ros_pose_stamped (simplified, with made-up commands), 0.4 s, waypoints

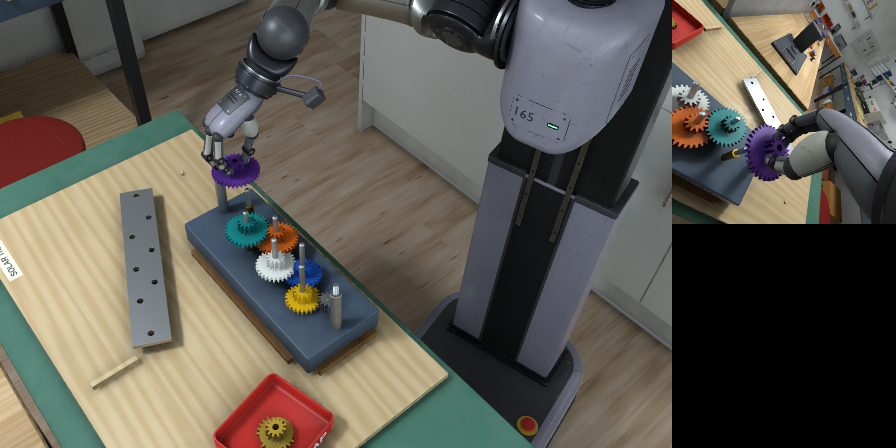R 410 -331 1040, 0 -1 -100, 94 -34 0, 17, tips 12 24 104, 21 54 105, 5 54 105, -8 36 47. Base. Camera 928 239 1730, -54 -40 -74, -60 80 1
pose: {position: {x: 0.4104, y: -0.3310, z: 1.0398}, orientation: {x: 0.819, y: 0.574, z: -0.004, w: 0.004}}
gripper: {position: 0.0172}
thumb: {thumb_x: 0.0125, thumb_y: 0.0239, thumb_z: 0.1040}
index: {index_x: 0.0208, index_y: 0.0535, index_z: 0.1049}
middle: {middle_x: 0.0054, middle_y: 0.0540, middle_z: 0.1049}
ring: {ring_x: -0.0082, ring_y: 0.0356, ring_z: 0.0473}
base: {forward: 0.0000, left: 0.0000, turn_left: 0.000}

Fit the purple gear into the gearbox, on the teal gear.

pose: {position: {x: 0.4106, y: -0.3109, z: 1.0231}, orientation: {x: 0.807, y: 0.591, z: 0.000, w: 0.002}}
gripper: {position: 0.0030}
thumb: {thumb_x: 0.0140, thumb_y: 0.0434, thumb_z: 0.0980}
index: {index_x: 0.0184, index_y: 0.0434, index_z: 0.1023}
middle: {middle_x: 0.0051, middle_y: 0.0441, middle_z: 0.1010}
ring: {ring_x: -0.0082, ring_y: 0.0342, ring_z: 0.0486}
base: {forward: -0.0001, left: 0.0000, turn_left: 0.000}
